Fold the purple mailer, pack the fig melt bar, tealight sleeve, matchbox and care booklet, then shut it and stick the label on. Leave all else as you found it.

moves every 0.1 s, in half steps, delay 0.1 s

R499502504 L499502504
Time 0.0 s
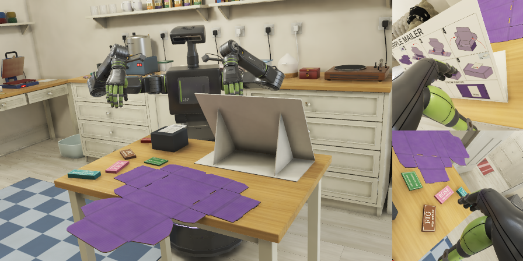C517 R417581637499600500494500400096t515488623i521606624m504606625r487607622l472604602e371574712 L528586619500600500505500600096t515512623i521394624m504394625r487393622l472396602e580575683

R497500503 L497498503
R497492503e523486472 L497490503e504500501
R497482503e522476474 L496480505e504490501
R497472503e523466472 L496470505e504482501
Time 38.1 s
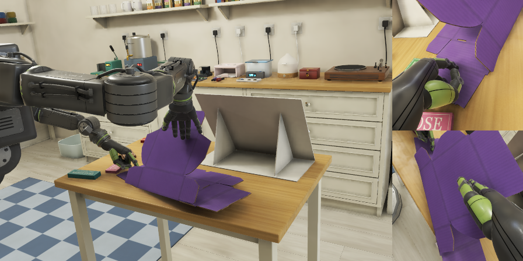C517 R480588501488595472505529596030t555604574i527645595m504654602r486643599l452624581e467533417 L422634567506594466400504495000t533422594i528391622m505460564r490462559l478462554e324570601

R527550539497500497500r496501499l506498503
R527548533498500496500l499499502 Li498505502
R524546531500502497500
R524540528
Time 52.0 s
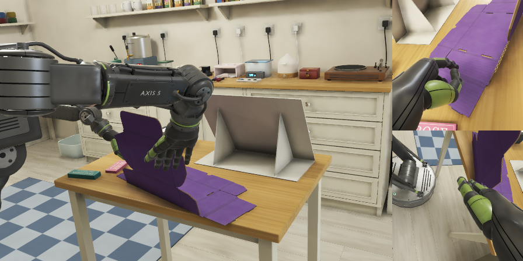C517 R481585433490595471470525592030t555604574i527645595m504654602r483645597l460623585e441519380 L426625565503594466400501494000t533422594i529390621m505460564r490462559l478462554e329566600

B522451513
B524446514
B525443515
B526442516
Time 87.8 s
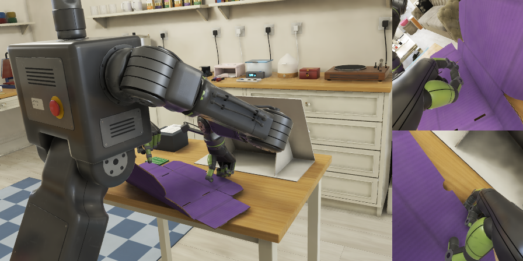C517 R505633531481593469550536579029t516516607i516578608m506544574r490540566l478539560e537567458 L450609538500599483442514580000t533422595i528391622m505460564r490462559l478462554e366551571

L521550494510488466500
L522552492510490466500
L523554491510490466500
L521552491509490471500
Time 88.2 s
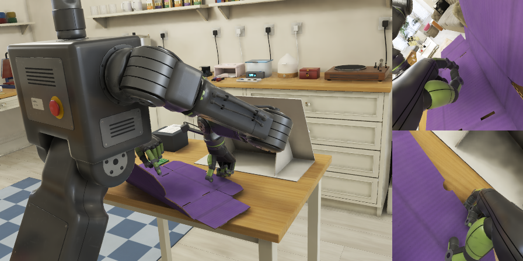C517 R505633531481593469550536579029t516516607i516578608m506544574r490540566l478539560e537567458 L455621538526596492440523577000t533422595i528391622m505460564r490462559l478462554e360555567

L515550492507492477500
L511548493506494484500e502528486
Re503494503 L507542495505498491500
L503536497
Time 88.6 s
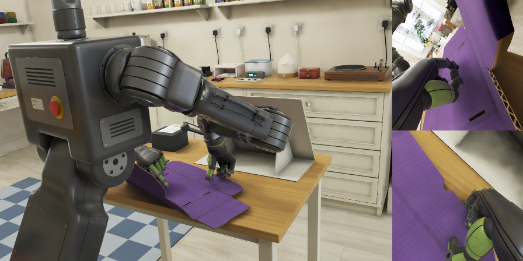C517 R505633531481593469550536579029t516516607i516578608m506544574r490540566l478539560e537567458 L459632537540591498440528575000t533422595i528391622m505460564r490462559l478462554e359562563

L501532498
L501526498500500500500
L498520496i501503501
Li502505502
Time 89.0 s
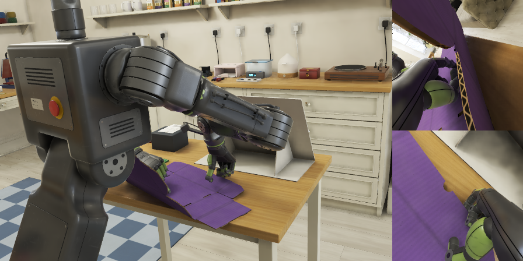C517 R505633531481593469550536579030t516516607i516578608m506544574r490540566l478539560e537566458 L459637537543590497441531574000t532421594i527386620m505460564r490462559l478462554e360567560

Li502506502
Li503507502
R498496499i500499499 Lt501502501i503507503
R494486498499502502500 L498512496i503506503
R491474495497502503500 Li503506503
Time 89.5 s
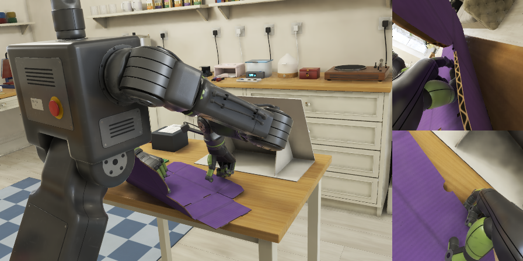C517 R505633531481593469550536579030t516516607i516578608m506544574r490540566l478539560e537566458 L459637537543590496441531574000t532421594i528386619m505460564r490462559l478462554e360567560

R486460491495500503500 L498514496i503509503
R485456487493500505500 Lt500502502i503510504
R477454481499500502500i500496499 Lt500502503i503511504
R469458474507500495500i501494499
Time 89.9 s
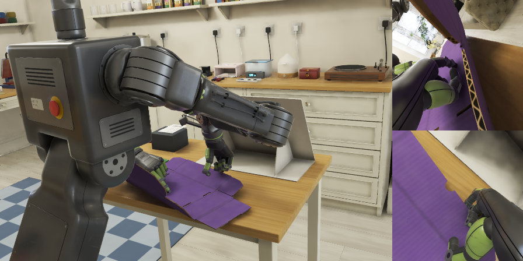C517 R503627530478592466550540577031t516516607i515582608m506544574r490540566l478539560e538564459 L460637537543590495441532574000t533421593i528386619m505460564r490462559l478462554e360567560

R460466467512498492500i501492498m500500501 Lt500503503i503512504
R457476461515498492500i501492498 L497516497i503513504
R455488460514498493500i501492498e502506488
R456496463511498493500 Li502513504
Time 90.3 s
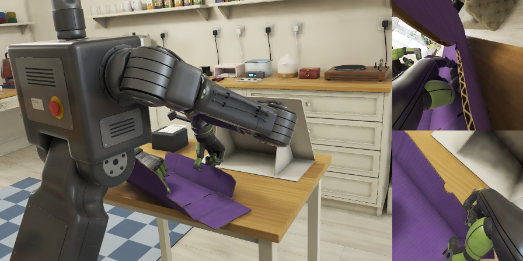C517 R496620524483595473552532579030t516516607i516580608m506543575r490540566l478539560e540564456 L460637536543590495441532574000t533422594i529387620m505460564r490462559l478462554e360567560

R457506464 Lt500501502
R457516464501500498500i501494498 Li502513505
R461524465 Li501514505
R469528471 Lt499501502i501515505
